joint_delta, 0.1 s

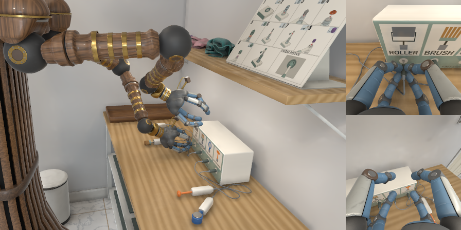R joints 12 99 -121 115 -149 95 85, 739 -5 1117, 87 -21 -45, -48 -61 -63, 65, tips 0 -42 179, 43 0 179, 0 42 179, -42 0 179. L joints 47 70 -134 102 -18 -67 -106, 753 236 853, 89 7 -45, 38 -68 63, 11, tips 0 17 175, 16 0 175, 1 -14 174, -15 1 175. Torso joints 441. Base. Camera 337 -1202 1559, 20 92 -34, 98 -20 5

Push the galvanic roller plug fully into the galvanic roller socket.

R500500500499500499499501t500500500i499500500m500500500r500500500 L496501504489505509500489t500479486i468500476m498530478r531499476 B500500500
